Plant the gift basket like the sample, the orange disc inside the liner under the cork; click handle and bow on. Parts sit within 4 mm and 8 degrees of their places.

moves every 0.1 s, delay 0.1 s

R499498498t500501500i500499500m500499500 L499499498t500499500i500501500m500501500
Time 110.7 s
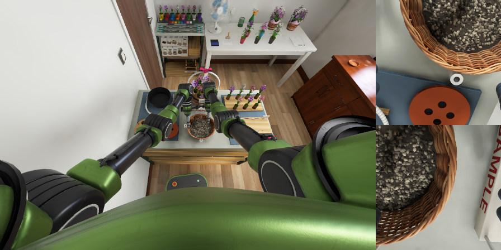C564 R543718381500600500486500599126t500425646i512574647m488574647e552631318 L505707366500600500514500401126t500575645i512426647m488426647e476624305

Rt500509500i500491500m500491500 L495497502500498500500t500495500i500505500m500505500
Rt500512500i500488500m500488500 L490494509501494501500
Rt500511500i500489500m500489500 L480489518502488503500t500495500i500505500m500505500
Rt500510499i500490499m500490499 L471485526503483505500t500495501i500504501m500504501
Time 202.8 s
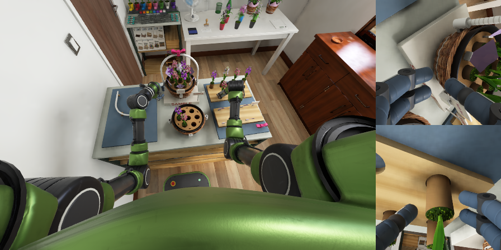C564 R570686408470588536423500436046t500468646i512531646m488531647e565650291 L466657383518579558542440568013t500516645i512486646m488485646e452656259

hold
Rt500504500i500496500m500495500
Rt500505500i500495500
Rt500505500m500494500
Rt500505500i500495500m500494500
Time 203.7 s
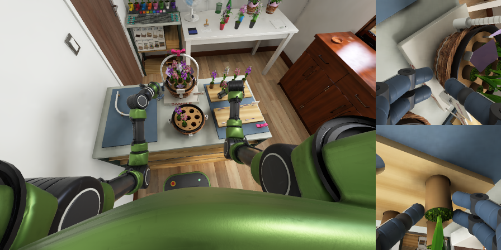C564 R570686408470588536423500436027t500477646i512522646m488521647e565650291 L466657383518579558542440568013t500516645i512486646m488485646e452656259

Ri500496500
Ri500496500
Ri500496500
Rt500502499i500500501m500497499
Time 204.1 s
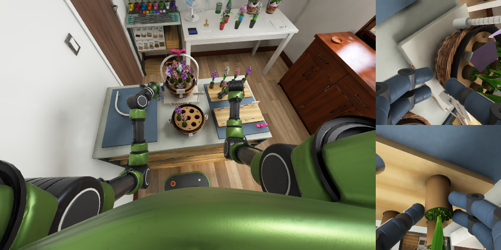C564 R570686408470588536423500436027t500476646i512519647m488522647e565650291 L466657383518579558542440568013t500516645i512486646m488485646e452656259

Rt500506498i500498499m500495498
Rt500509497i500496498m500493498
R500498499i500495498m500493498
R500491499i500495498
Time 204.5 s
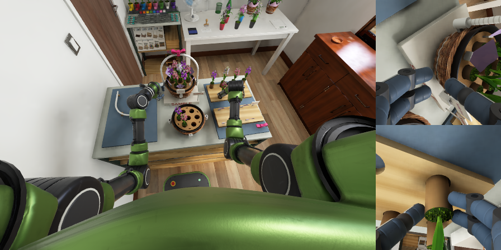C564 R570686408470588536423500436025t500478645i512519646m488521647e565650291 L466657383518579558542440568013t500516645i512486646m488485646e452656259

R499481498m500493498
R495473496500496500500i500494498
R488469492500492500500
R474467484500486500500t500508498m500492498
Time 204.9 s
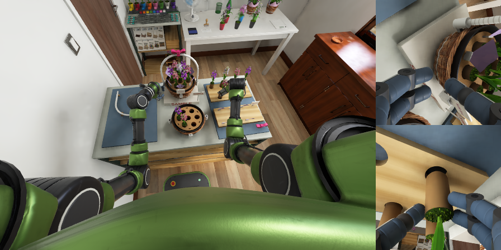C564 R569679407469588535426500433025t500478645i512519646m488521647e565650292 L466657383518579558542440568013t500516645i512486646m488485646e452656259

R462467476499482500500
R451467470499479501500
R445469466499477501500
R441471464500477501500
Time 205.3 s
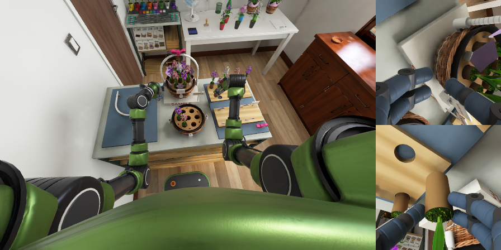C564 R554668398462589526442499418024t500478645i512519646m488521647e563652288 L466657383518579558542440568013t500516645i512486646m488485646e452656259

R440473463500477501500
R439475462500477501500
R438476463500477501500
R437480462500477500500
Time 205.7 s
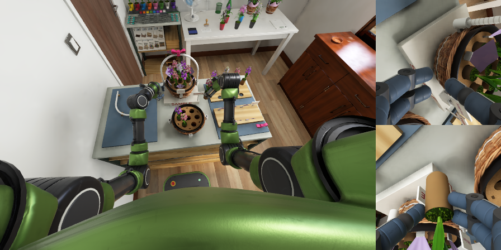C564 R534659385456588516466500406024t500478645i512519646m488521647e559653285 L466657383518579558542440568013t500516645i512486646m488485646e452656259

R437485462500476500500
R437492461500476501500
R439500462500476501500
R446509466500477501500
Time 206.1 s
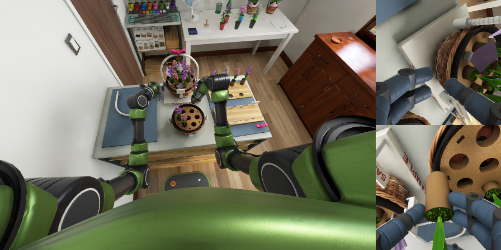C564 R512656371453588503493500400024t500478645i512519646m488521647e555654282 L466657383518579558542440568013t500516645i512486646m488485646e452656259

R456516472500478500500
R472520482500485500500
R486520491
R496514497
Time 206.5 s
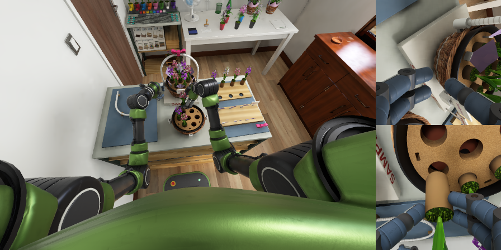C564 R501662364454589494513500401024t500478645i512519646m488521647e553655278 L466657383518579558542440568013t500516645i512486646m488485646e452656259

hold
R501502499500500501500
hold
hold
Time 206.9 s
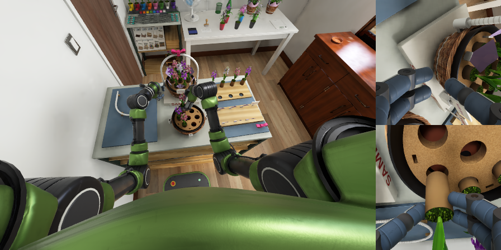C564 R500664364453588494513500401024t500478645i512519646m488521647e554655277 L466657383518579558542440568013t500516645i512486646m488485646e452656259

hold
R500505499500500499500
R500512499499500498500
R500520499
R500523499500501498500
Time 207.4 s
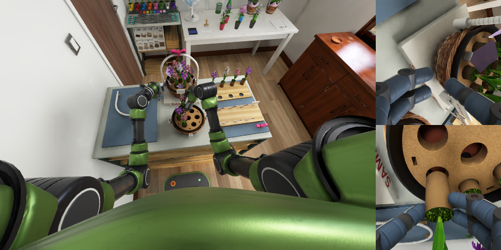C564 R500666364455589493513499401024t500478645i512519646m488521647e554655277 L466657383518579558542440568013t500516645i512486646m488485646e452656259

R500524499
R500522499
R501516499500500500500
hold
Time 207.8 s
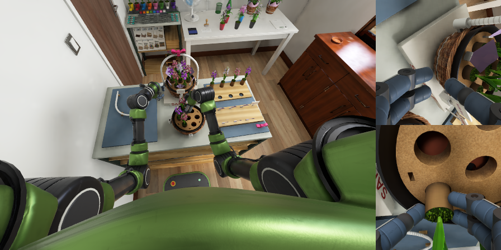C564 R500675364456589493513499401024t500478645i512519646m488521647e555656274 L466657383518579558542440568013t500516645i512486646m488485646e452656259

hold
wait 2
Rt500504499i500497499m500496499
Rt500499500i500499500m500499500
Rt500498500i500502500m500502500
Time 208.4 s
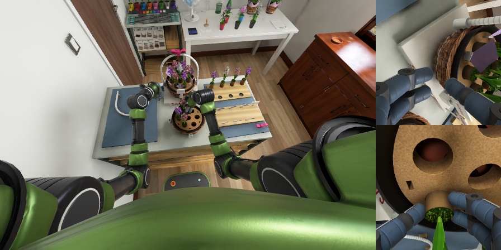C564 R501676364456589493513499401025t500478645i512519646m488521647e555656274 L466657383518579558542440568013t500516645i512486646m488485646e452656259

Rt500497500i500503500m500503500
R500499499t500497500i500505500m500504500
Rt500493500i500509500m500508500
Ri500509500m500508500
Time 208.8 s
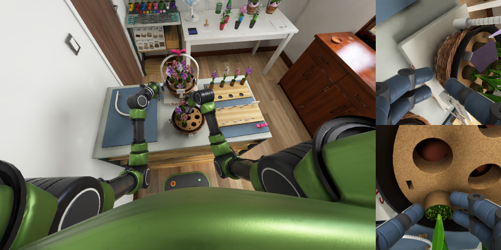C564 R501676364456589493513499401032t500474645i512522646m488524647e555656274 L466657383518579558542440568013t500516645i512486646m488485646e452656259

Rt500495500
hold
hold
R504495499t500499500
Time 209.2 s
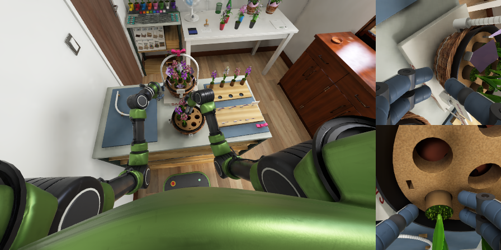C564 R501676364456589493513499401045t500469645i512530646m488531647e555656274 L466657383518579558542440568013t500516645i512486646m488485646e452656259

R511488500
R519481502500501500500
R525477503500502500500
R534478508500508500500
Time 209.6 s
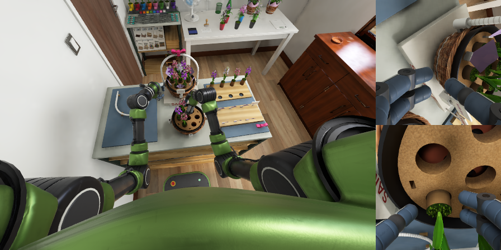C564 R504672364455589494512499401046t500468645i512530646m488531647e555656275 L466657383518579558542440568013t500516645i512486646m488485646e452656259

R543482515499517500500
R553489524499526499500
R559496533498533499500
R563502540499536499500
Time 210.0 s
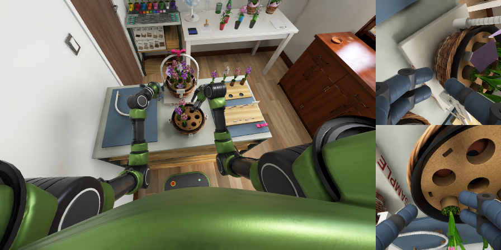C564 R519666371455589502491498400046t500468645i512530646m488531647e558655277 L466657383518579558542440568013t500516645i512486646m488485646e452656259

R563507546499537499500
R561509550500537499500
R558511553500537499500
R556511555501537499500
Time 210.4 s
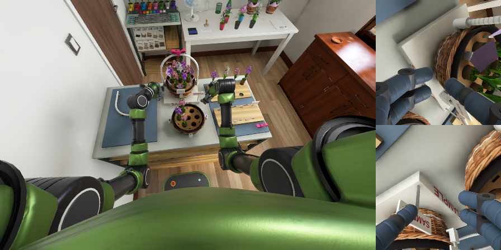C564 R540669388460590519450496413046t500468645i512530646m488531647e560653284 L466657383518579558542440568013t500516645i512486646m488485646e452656259

R554512557501537499500
R553513558502537499500
R552514558503537498500
R550513554503535498500
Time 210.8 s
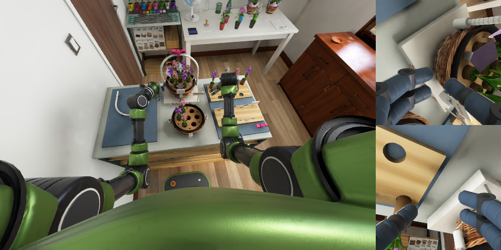C564 R559673408472590535418497442046t500468645i512530646m488531647e562647297 L466657383518579558542440568013t500516645i512486646m488485646e452656259

R545512548503532498500
R536509538503527498500
R526507527502520499500
R516504516502513499500
